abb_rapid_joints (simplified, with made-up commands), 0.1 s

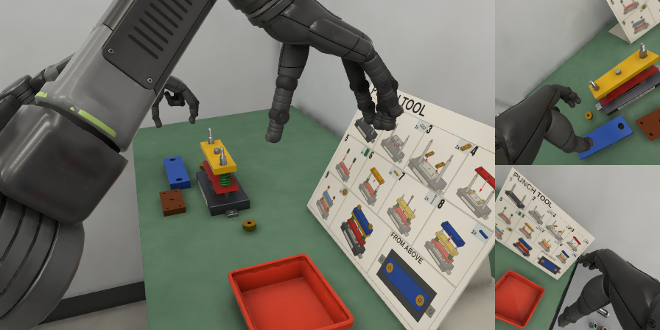R joints 130 31 -74 57 -101 97 -155, 614 -248 328, 0 0 -100, 100 0 0, 96, tips 15 -12 123, 21 106 124, 4 106 125, -13 107 122, -28 104 102. L joints 133 73 -97 101 87 -80 27, 507 396 163, 0 0 -100, -100 1 0, 68, tips 15 -6 125, 24 -88 126, 7 -88 126, -10 -41 65, -22 -39 59. Torso joints 183. Base. Camera 420 -660 483, 22 89 -40, 96 -27 -7
T_ROB_R: MoveAbsJ [129.9,30.7,-74.2,57.3,-101.4,97.5,-154.9], v10, fine, tool0;
T_ROB_R: g_MoveTo 96.0;
T_ROB_R: Set_thumb [15.0,-12.0,123.1];
T_ROB_R: Set_index [21.1,105.7,124.2];
T_ROB_R: Set_middle [4.0,106.3,125.3];
T_ROB_R: Set_ring [-12.5,106.7,121.6];
T_ROB_R: Set_little [-28.1,104.4,102.2];
T_ROB_L: MoveAbsJ [133.2,73.2,-96.9,100.7,87.2,-80.4,27.3], v10, fine, tool0;
T_ROB_L: g_MoveTo 67.7;
T_ROB_L: Set_thumb [15.2,-5.7,124.5];
T_ROB_L: Set_index [24.3,-88.2,125.6];
T_ROB_L: Set_middle [6.8,-88.5,125.9];
T_ROB_L: Set_ring [-9.9,-40.7,65.2];
T_ROB_L: Set_little [-21.8,-39.5,59.0];
Set_torso [182.9];
Set_base [0.0,0.0,0.0];

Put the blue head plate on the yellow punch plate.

T_ROB_R: MoveAbsJ [129.9,30.6,-74.3,57.1,-101.4,97.4,-155.0], v10, fine, tool0;
T_ROB_L: MoveAbsJ [129.4,79.3,-97.7,104.5,85.1,-76.3,25.3], v300, fine, tool0;
T_ROB_L: g_MoveTo 67.3;
T_ROB_L: Set_thumb [15.2,-6.0,124.5];
T_ROB_L: Set_ring [-9.9,-39.8,66.0];
T_ROB_L: Set_little [-21.3,-39.5,58.4];
